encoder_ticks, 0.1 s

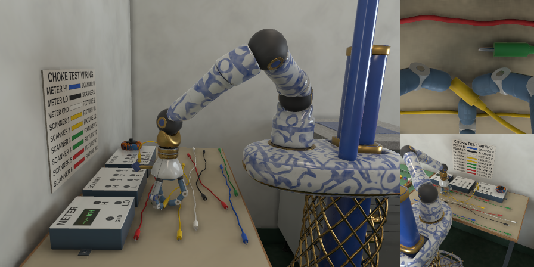R joints -62 64 -54 108 75 50 87, 479 174 809, 4 4 -100, -50 -87 -5, 20, tips 0 -26 132, 13 7 133, -13 7 132. Torso joints 569. Base. Camera 413 1010 1210, -3 -98 -21, -100 3 3
1340,2775,1435,3278,2900,2614,3037,20,0,-26,132,13,7,133,-13,7,132,569,0,0,2048

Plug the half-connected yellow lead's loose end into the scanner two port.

1335,2765,1425,3278,2883,2623,3048,19,0,-25,132,12,7,132,-11,7,132,569,0,0,2048
